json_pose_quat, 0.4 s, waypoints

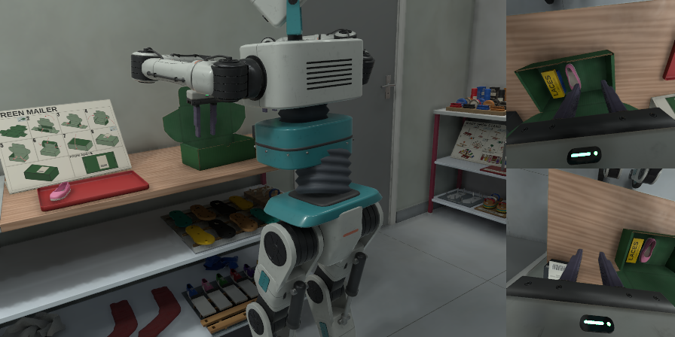R 517 -236 1032, 4 0 -100, 1 100 0, 40. L 516 79 978, 15 1 -99, 2 100 1, 51. Base. Camera -816 770 1253, 80 -54 -28, -57 -82 -6
{"right": {"position": [0.517, -0.236, 1.032], "rotation": [0.022, 0.007, 1.000, 0.002], "gripper": 0.040}, "left": {"position": [0.516, 0.079, 0.978], "rotation": [0.074, 0.013, 0.997, 0.004], "gripper": 0.051}, "base": [0.000, 0.000, 0.000]}

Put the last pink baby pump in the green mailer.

{"left": {"position": [0.502, 0.205, 0.983], "rotation": [0.072, 0.045, 0.996, 0.007]}}
